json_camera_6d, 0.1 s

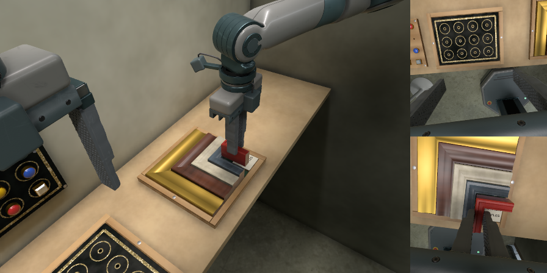R 71 21 655, 5 74 67, 59 -56 58, 17. L -152 90 289, 5 74 67, 54 -59 61, 128. Base. Camera 553, -5 -74 -67
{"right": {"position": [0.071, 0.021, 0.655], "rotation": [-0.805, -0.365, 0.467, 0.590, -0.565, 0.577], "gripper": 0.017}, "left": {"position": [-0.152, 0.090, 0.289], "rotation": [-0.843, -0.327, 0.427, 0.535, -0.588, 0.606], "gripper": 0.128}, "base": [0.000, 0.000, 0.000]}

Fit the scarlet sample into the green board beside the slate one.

{"right": {"position": [0.072, 0.028, 0.662], "rotation": [-0.805, -0.366, 0.467, 0.590, -0.565, 0.577], "gripper": 0.000}, "left": {"position": [-0.152, 0.090, 0.289], "rotation": [-0.843, -0.327, 0.427, 0.535, -0.588, 0.607], "gripper": 0.128}, "base": [0.000, 0.000, 0.000]}
